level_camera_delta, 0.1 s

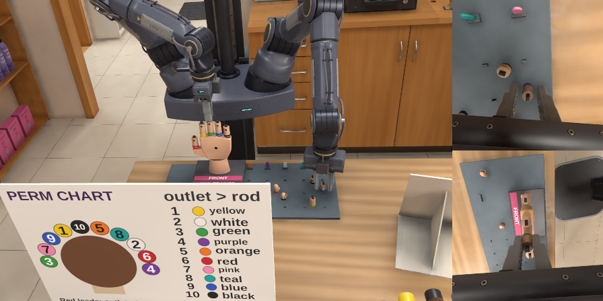R -116 702 1171, 0 100 -1, 11 1 99, 15. L 205 909 1062, 0 100 0, 95 0 -30, 28. Camera 1737, -5 58 81, 100 9 0

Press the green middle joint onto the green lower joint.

R499512500501500500486 L500500500
